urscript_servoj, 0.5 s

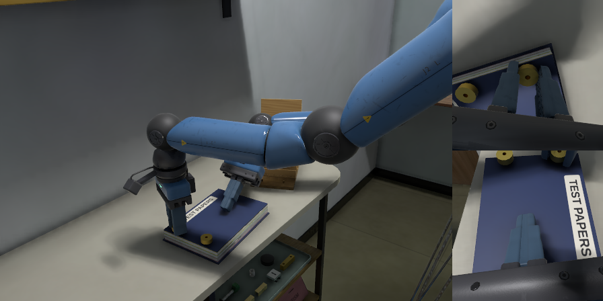R joints -18 23 66 47 -66 102, 584 105 849, 17 76 -62, 99 -13 11, 0. L joints 0 40 52 0 -92 -132, 659 212 848, 0 0 -100, 74 -67 0, 24. Torso joints 686. Base. Camera 271 812 1336, 36 -84 -41, -93 -37 -5
servoj([-0.3123, 0.3950, 1.1594, 0.8271, -1.1527, 1.7745]) # right
rq_move(255) # right
servoj([-0.0068, 0.6984, 0.9060, -0.0001, -1.6034, -2.2962]) # left
rq_move(190) # left
set_torso([0.686])
set_base([0.000, 0.000, 0.0000])

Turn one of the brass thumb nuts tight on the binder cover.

servoj([-0.3151, 0.3990, 1.1426, 0.8190, -1.1501, 1.7696]) # right
rq_move(254) # right
servoj([-0.0058, 0.7041, 0.8926, 0.0011, -1.5965, -2.9650]) # left
rq_move(149) # left
